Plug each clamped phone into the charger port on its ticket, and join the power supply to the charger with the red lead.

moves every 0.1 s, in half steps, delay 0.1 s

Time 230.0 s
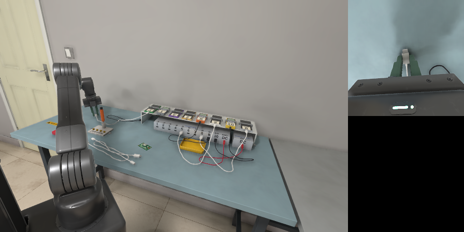C523 R367623527507599509585490551016e387535437

R501502498507500508500
R501502498514498516500
R501502498511498513500
hold
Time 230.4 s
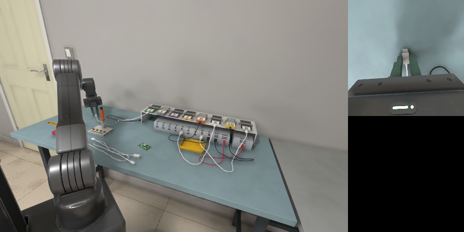C523 R367623527499599515586493551016e389532435

R501502498
hold
R501498498
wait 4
R501500498507500508500
R501500498516500517500
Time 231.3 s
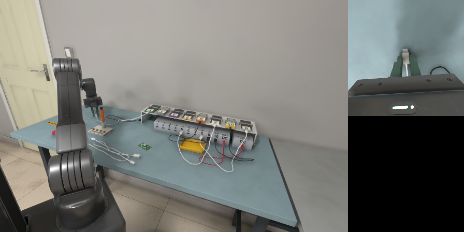C523 R367623527499599515585493551016e390530435

R501500498518500521500
R501500498517500520500
R500500500511498513500
hold
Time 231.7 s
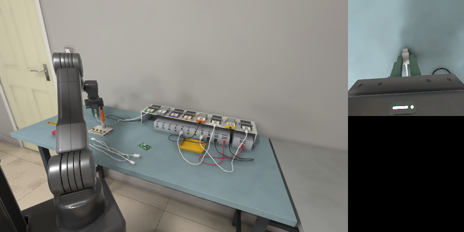C523 R367623527486595526586499551016e394524431

R500500500500500500500
hold
R501500498500500500492
R501500498500500500492
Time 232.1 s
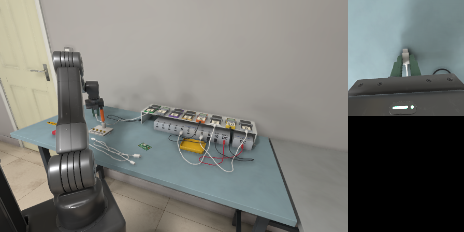C523 R367623527484595528586500551016e394524431

R501500498500500500492
hold
R501500498500500500493
R501500498500500500493
R501500498500500500493
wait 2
R501484498
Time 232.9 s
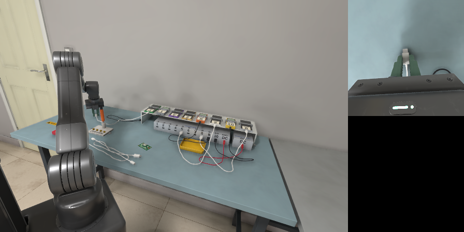C523 R367623527484595528586500551015e394523431

R503466499
R515442497500502500500
R533426493499506502500
R553410490499510502500
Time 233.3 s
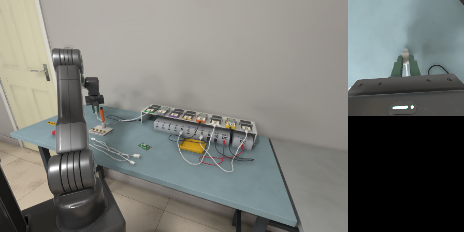C523 R369615527484595528586500550015e396521428

R568404486500512500500
R575400486501512498500
R581400484500514500500
R586408478498516499500
